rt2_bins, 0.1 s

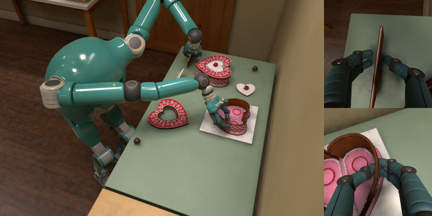R 673 227 851, 64 3 -77, 3 -100 -1, 0, tips 0 -10 145, 12 7 146, -12 7 146. L 224 572 834, -32 40 -86, 90 42 -14, 22, tips 0 20 146, 12 -19 147, -12 -19 147. Base. Camera 1003 -574 1838, -46 51 -73, 76 65 -2

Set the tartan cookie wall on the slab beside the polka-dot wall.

0 128 128 128 128 128 128 255 128 128 128 128 128 128 128 128 128 128 128 128 128 128 128 211 128 128 128 128 128 128 128 128 128 128 128 128
